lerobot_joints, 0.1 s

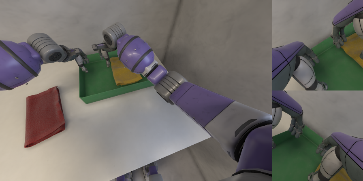R joints 80 1 -39 72 26 -73 22, 644 65 117, 1 15 -99, 94 35 7, 56, tips 15 11 125, 21 82 125, 4 82 125, -12 83 122. L joints 101 48 -82 96 49 -56 60, 625 170 118, 7 -13 -99, -100 -1 -7, 56, tips 15 -11 125, 21 -83 126, 4 -82 126, -13 -83 121. Torso joints 417. Base. Head -12 56. Camera 161 -15 486, 55 -12 -83, -21 -98 0
{"right_j1.pos": 79.7, "right_j2.pos": 0.8, "right_j3.pos": -38.7, "right_j4.pos": 72.2, "right_j5.pos": 26.2, "right_j6.pos": -72.6, "right_j7.pos": 21.7, "right_grip.pos": 59, "right_thumb_x.pos": 15.1, "right_thumb_y.pos": 11.1, "right_thumb_z.pos": 124.6, "right_index_x.pos": 21.1, "right_index_y.pos": 82.0, "right_index_z.pos": 125.1, "right_middle_x.pos": 4.2, "right_middle_y.pos": 82.5, "right_middle_z.pos": 125.2, "right_ring_x.pos": -12.4, "right_ring_y.pos": 82.7, "right_ring_z.pos": 121.6, "left_j1.pos": 101.5, "left_j2.pos": 47.6, "left_j3.pos": -82.2, "left_j4.pos": 95.6, "left_j5.pos": 49.0, "left_j6.pos": -56.1, "left_j7.pos": 60.4, "left_grip.pos": 58, "left_thumb_x.pos": 15.3, "left_thumb_y.pos": -11.1, "left_thumb_z.pos": 124.6, "left_index_x.pos": 20.8, "left_index_y.pos": -82.5, "left_index_z.pos": 125.5, "left_middle_x.pos": 3.6, "left_middle_y.pos": -81.8, "left_middle_z.pos": 125.8, "left_ring_x.pos": -12.6, "left_ring_y.pos": -82.9, "left_ring_z.pos": 121.5, "t1.pos": 417.4, "forward.pos": 0.0, "left.pos": 0.0, "turn_left.pos": 0.0, "pan.pos": -12.0, "tilt.pos": 55.9}

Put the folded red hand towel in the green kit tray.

{"right_j1.pos": 82.9, "right_j2.pos": -1.8, "right_j3.pos": -45.5, "right_j4.pos": 69.8, "right_j5.pos": 29.3, "right_j6.pos": -74.6, "right_j7.pos": 27.1, "right_grip.pos": 58, "right_thumb_x.pos": 15.1, "right_thumb_y.pos": 11.2, "right_thumb_z.pos": 124.6, "right_index_x.pos": 21.1, "right_index_y.pos": 82.2, "right_index_z.pos": 125.1, "right_middle_x.pos": 4.2, "right_middle_y.pos": 82.6, "right_middle_z.pos": 125.2, "right_ring_x.pos": -12.3, "right_ring_y.pos": 82.5, "right_ring_z.pos": 121.6, "left_j1.pos": 101.4, "left_j2.pos": 53.4, "left_j3.pos": -82.2, "left_j4.pos": 98.6, "left_j5.pos": 54.6, "left_j6.pos": -57.1, "left_j7.pos": 57.2, "left_grip.pos": 58, "left_thumb_x.pos": 15.4, "left_thumb_y.pos": -11.1, "left_thumb_z.pos": 124.6, "left_index_x.pos": 20.8, "left_index_y.pos": -82.7, "left_index_z.pos": 125.3, "left_middle_x.pos": 3.6, "left_middle_y.pos": -81.9, "left_middle_z.pos": 125.8, "left_ring_x.pos": -12.5, "left_ring_y.pos": -83.2, "left_ring_z.pos": 121.4, "t1.pos": 417.2, "forward.pos": 0.0, "left.pos": 0.0, "turn_left.pos": 0.0, "pan.pos": -12.0, "tilt.pos": 55.9}
